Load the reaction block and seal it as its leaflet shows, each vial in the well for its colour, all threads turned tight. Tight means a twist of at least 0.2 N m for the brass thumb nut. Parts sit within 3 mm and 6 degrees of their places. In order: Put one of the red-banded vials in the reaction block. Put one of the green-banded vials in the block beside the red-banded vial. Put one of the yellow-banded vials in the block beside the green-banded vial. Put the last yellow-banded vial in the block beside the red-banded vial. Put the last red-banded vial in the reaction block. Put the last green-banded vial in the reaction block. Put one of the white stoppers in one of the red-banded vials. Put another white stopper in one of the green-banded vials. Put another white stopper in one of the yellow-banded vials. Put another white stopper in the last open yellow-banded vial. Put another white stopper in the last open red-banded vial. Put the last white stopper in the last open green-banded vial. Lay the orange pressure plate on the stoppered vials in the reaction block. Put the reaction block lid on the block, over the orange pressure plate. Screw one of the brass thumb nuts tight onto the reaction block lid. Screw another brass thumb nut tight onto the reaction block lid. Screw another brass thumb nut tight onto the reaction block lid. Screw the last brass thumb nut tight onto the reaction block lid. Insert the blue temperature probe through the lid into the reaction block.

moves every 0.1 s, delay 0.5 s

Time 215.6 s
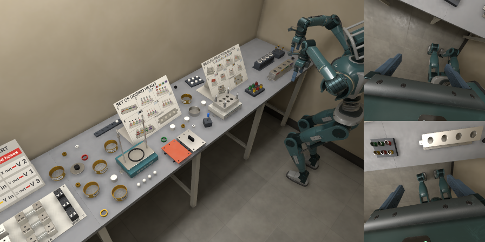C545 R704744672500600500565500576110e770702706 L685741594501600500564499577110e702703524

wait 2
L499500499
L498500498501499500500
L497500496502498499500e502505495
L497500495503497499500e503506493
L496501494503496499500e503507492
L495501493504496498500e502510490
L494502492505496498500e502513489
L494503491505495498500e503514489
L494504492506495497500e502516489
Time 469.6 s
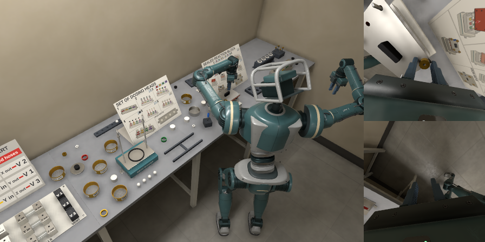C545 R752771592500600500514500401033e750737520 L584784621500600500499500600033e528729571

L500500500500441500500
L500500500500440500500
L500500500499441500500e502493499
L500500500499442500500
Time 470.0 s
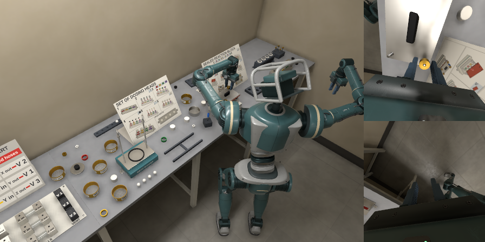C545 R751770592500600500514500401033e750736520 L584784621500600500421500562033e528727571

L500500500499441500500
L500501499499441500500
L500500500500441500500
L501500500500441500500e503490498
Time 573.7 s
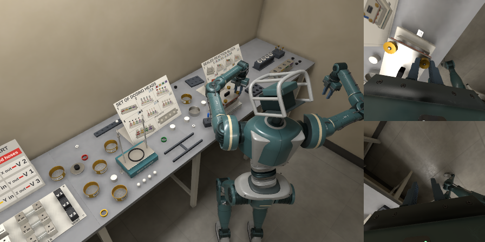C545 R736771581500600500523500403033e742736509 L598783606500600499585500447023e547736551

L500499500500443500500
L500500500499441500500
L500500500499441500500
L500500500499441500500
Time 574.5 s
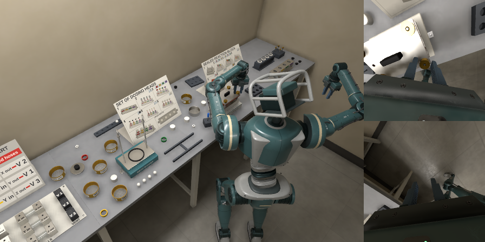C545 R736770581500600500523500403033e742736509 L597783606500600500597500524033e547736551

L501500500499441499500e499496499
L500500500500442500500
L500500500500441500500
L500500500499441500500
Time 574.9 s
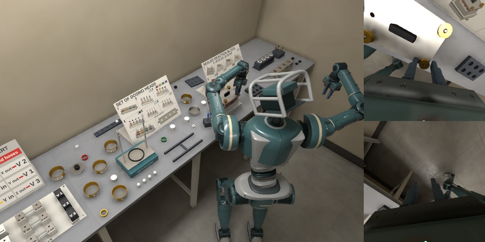C545 R736771581500600500523500403033e742736509 L597783606500600500543500590033e547736551

L500500500499441500500
L500500500499442500500
L500500500500441500500
L500500500500441500500
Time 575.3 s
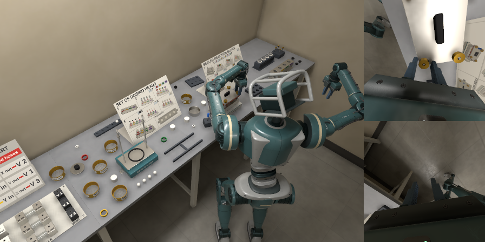C545 R736770581500600500523500403033e742736509 L597783606500600500457500590033e547734551

L500500500499441500500
L500500500499441500500
L500500500499441500500
L500500499499441500500
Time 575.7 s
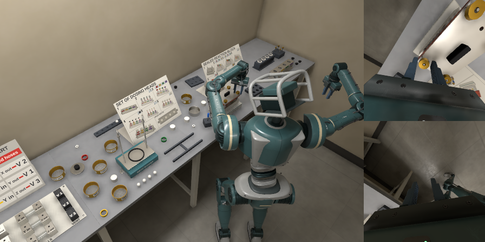C545 R736771581500600500523500403033e742736508 L597783606500600499403500523033e547734551

L500500499499442500500
L500500500499441500500
L500500500499441500500
L500500500500446500485e501494500
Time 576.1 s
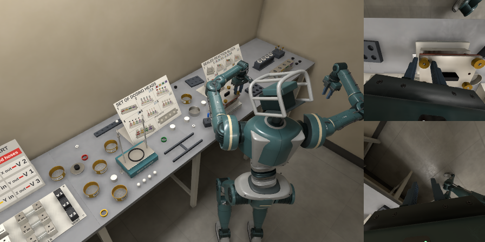C545 R736771581500600500523500403033e742736508 L597783606500600500421500439033e547733551

L500500500500465500500
hold
hold
L500501500500504500500
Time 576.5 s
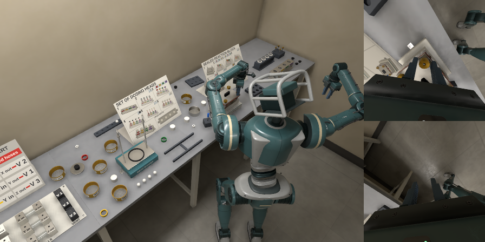C545 R736771581500600500523500403033e742736508 L597783606500600500497500400033e547732551

L500501500500525500492
L500501500500547500500
L500501500500557500500
L500501500501559500500
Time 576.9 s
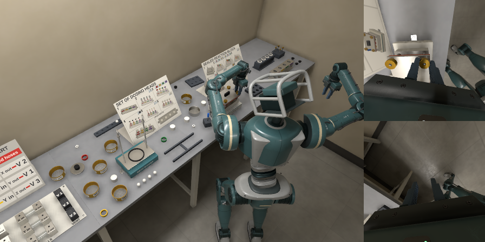C545 R736770581500600500523500403033e742736509 L597783606500600500548500412025e547731551

L500501500501558500500
L500500500501558500500
L500500500501558500500
L500500500501559500500
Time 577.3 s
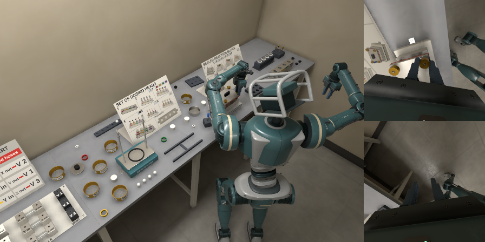C545 R736771581500600500523500403033e742736509 L597783606500600500513500401025e547731551

L500500500501559500500
L500500499501559500500
L499500499501558500500
L499500499500559500500
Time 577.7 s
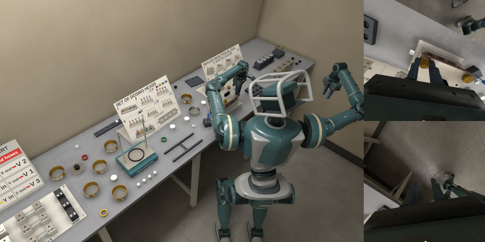C545 R736771581500600500523500403033e742736509 L597783606500600499432500427025e547733551

L499500499500559500500
L499500500500558500500
L499500500500559500500
L499500500501559500500
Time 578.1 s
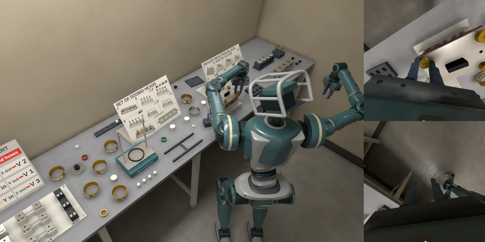C545 R736771581500600500523500403033e742736509 L598783606500600500400500506025e547734551

L499500500501559500500
L498500500501559500500
L498500500501560500500
L499500500501558500500
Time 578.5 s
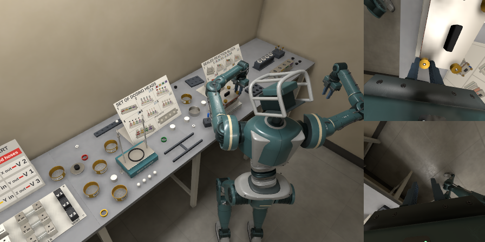C545 R736771581500600500523500403033e742736509 L598783606500600500441500581025e547734551

L499500500501558501500
L499500500501558501500
L499500500501559500504
L499500500501559500500
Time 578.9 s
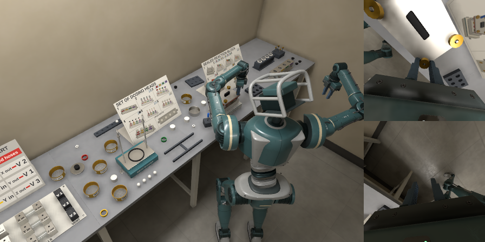C545 R736771581500600500523500403033e742736509 L598783606500600500527500596025e546735551

L499500500501559500500
L499500500501555500504
L499500500500534500500
L499500500500513500500
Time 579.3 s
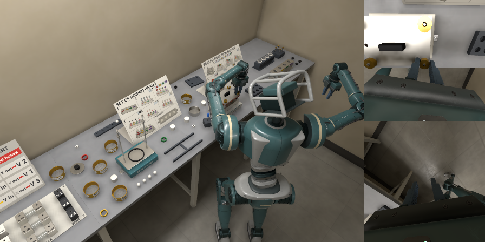C545 R736771581500600500523500403033e742736509 L598783606500600500591500541024e547736551

hold
hold
hold
hold
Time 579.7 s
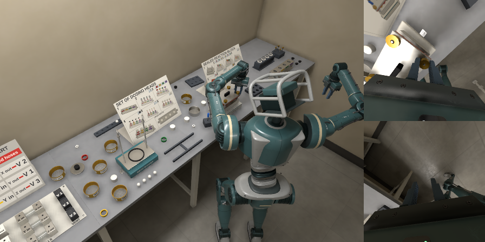C545 R736771581500600500523500403033e742736509 L598783606500600500590500457023e547736551

L499500500500499500510
hold
hold
hold
L500500500500487500500
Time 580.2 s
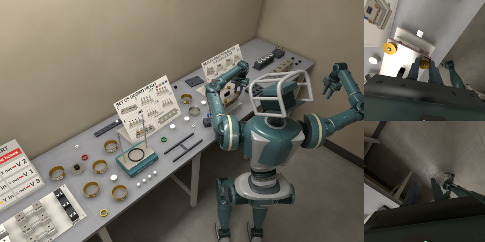C545 R736771581500600500523500403033e742736509 L598783606500600500585500447023e547736551

L500500500500463500500
L500500500500446500500
L500500500499442500500
L500500500499442500500
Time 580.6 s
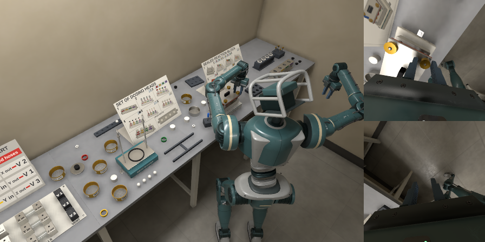C545 R736770581500600500523500403033e742736509 L597783606500600500585500447033e546736551

L501500500499441500500
L501500500500441500500
L500500500500441500500
L499500500499441500500
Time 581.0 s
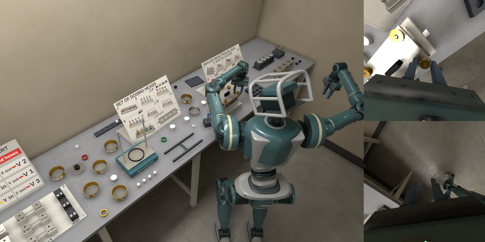C545 R736771581500600500523500403033e742736509 L597783606500600500600500492033e546736551

L500500500499441499500
L500500500500441500500e500495500
L500500500500441500500
L500500500499442500500
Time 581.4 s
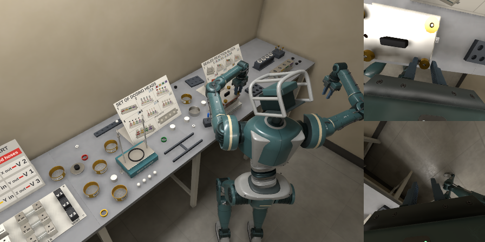C545 R736771581500600500523500403033e742736509 L598783606500600500570500572033e547736551

L500500500499441500500
L500500500500441500500
L500500500500441500500
L500500500499441500500
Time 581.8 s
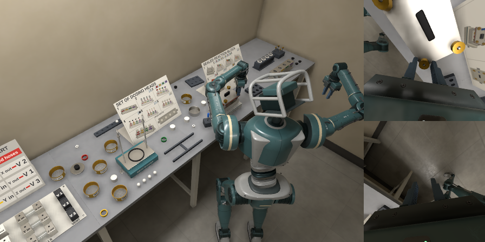C545 R736771581500600500523500403033e742736509 L597783606500600500487500599033e547735551

L501500500499442500500
L500500500500441500500
L500500500500440500500
L500500500499441500500
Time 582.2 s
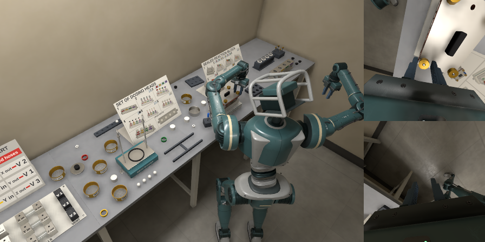C545 R736771581500600500523500403033e742736509 L597783606500600500415500553033e547734551

L500500500499441500500
L500500499499441500500
L500500499499441500500
L500500500500441500500
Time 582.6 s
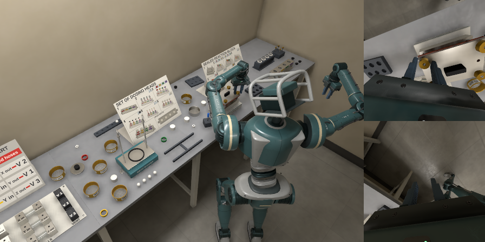C545 R736771581500600500523500403033e742736509 L597783606500600500405500468033e547734551

L500500500500442500500
L500500500499454500485e501495499
L500500500499478500500
hold
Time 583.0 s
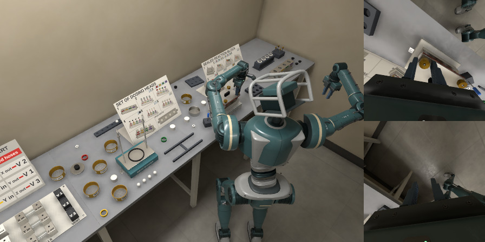C545 R736771581500600500523500403033e742736509 L597783606500600500465500406033e547733551

hold
L500500500500514500500
L500500500501537500492
L500500500501553500500
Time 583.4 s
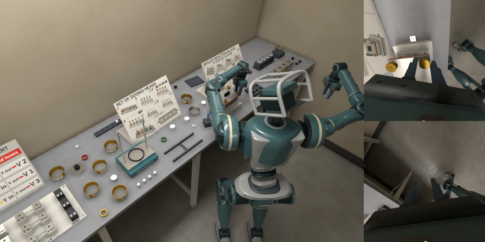C545 R736771581500600500523500403033e742736509 L597783606500600500544500410028e547732551

L500500500501558500500
L500500500501558500500
L500500500501559500500
L500500500501559500500
